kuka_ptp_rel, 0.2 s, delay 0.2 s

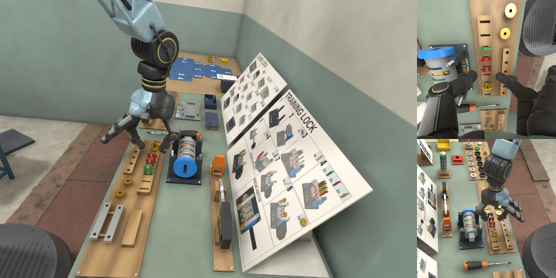R joints 30 43 41 115 -42 40 -126, 640 25 82, -3 0 -100, -96 27 3, 40, tips 0 -32 176, 30 125 157, 0 31 178, -30 125 157. Torso joints 518. Camera 637 -550 487, 24 80 -54, 97 -21 12

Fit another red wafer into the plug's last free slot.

PTP_REL {A1 -0.06, A2 0.06, A3 -0.09, A4 0.01, A5 -0.05, A6 -0.09, A7 0.03}
GRIP(39.7)
